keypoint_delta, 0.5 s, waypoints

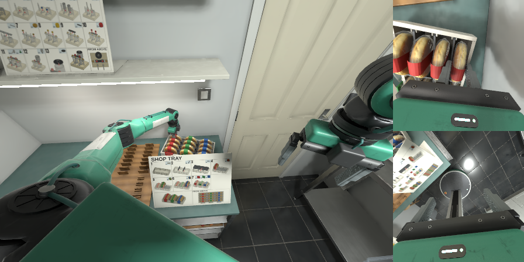R 271 285 170, 0 100 0, 90 0 -44, 110. L -162 723 707, 0 100 0, 19 0 98, 31. Base. Head 26 43. Camera 809, 0 68 73, 100 0 0

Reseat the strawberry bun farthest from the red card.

R500500500499500500499500500 L499500500500499494502499506 B500500500 E500500
